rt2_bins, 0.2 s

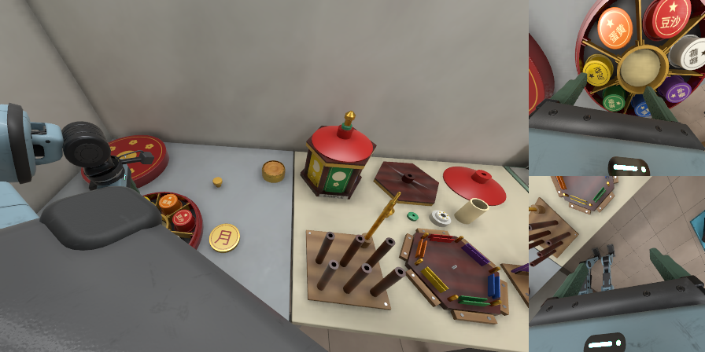R 389 -290 282, 1 1 -100, 0 -100 -1, 110. L 246 518 79, 0 0 -100, -57 -82 0, 100. Base. Head 34 46. Camera 168 45 541, 57 39 -72, 56 -83 0

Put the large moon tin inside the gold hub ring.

0 128 128 128 128 128 128 0 161 110 128 128 128 128 22 128 128 128 128 128
